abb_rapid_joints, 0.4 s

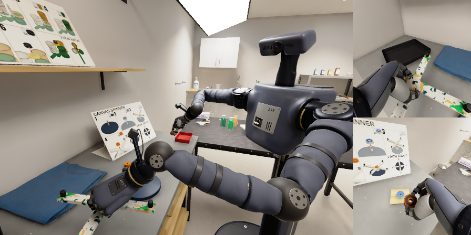R joints 74 75 -88 137 40 -107 157, 428 -379 131, 44 0 -90, 1 -100 0, 20, tips 15 23 124, 14 71 125, 6 45 63, -10 43 56, -22 42 51. L joints 61 19 -40 65 35 -63 60, 769 141 151, 20 -48 -85, -92 -39 1, 23, tips 14 -21 124, 14 -72 125, 6 -45 62, -10 -42 56, -22 -41 51. Torso joints 714. Camera 694 555 512, -28 -92 -28, -96 28 2
T_ROB_R: MoveAbsJ [73.9,75.4,-87.6,137.2,39.5,-106.9,157.0], vmax, fine, tool0;
T_ROB_R: g_MoveTo 20.3;
T_ROB_R: Set_thumb [14.9,22.7,124.1];
T_ROB_R: Set_index [14.3,70.9,125.0];
T_ROB_R: Set_middle [6.2,45.0,62.6];
T_ROB_R: Set_ring [-10.0,43.2,55.8];
T_ROB_R: Set_little [-21.8,41.6,50.7];
T_ROB_L: MoveAbsJ [61.1,19.3,-40.0,65.0,35.2,-63.2,60.4], vmax, fine, tool0;
T_ROB_L: g_MoveTo 22.7;
T_ROB_L: Set_thumb [14.4,-20.6,124.1];
T_ROB_L: Set_index [14.1,-71.8,125.2];
T_ROB_L: Set_middle [6.1,-44.7,62.3];
T_ROB_L: Set_ring [-10.3,-42.5,56.0];
T_ROB_L: Set_little [-21.8,-41.4,51.1];
Set_torso [713.9];

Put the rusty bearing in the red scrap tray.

T_ROB_R: MoveAbsJ [68.6,91.6,-88.5,139.4,37.8,-100.9,161.1], vmax, fine, tool0;
T_ROB_R: g_MoveTo 5.0;
T_ROB_R: Set_thumb [16.9,42.8,119.1];
T_ROB_R: Set_index [17.5,51.7,119.8];
T_ROB_R: Set_middle [6.2,44.7,63.2];
T_ROB_R: Set_ring [-10.2,42.9,55.8];
T_ROB_R: Set_little [-21.3,41.4,50.9];
T_ROB_L: MoveAbsJ [61.1,19.4,-40.0,65.0,35.2,-63.2,60.4], vmax, fine, tool0;
T_ROB_L: g_MoveTo 7.6;
T_ROB_L: Set_thumb [17.2,-44.7,118.0];
T_ROB_L: Set_index [18.0,-46.7,117.7];
T_ROB_L: Set_middle [6.2,-44.7,62.2];
T_ROB_L: Set_ring [-10.5,-42.8,55.8];
T_ROB_L: Set_little [-21.2,-40.7,51.4];
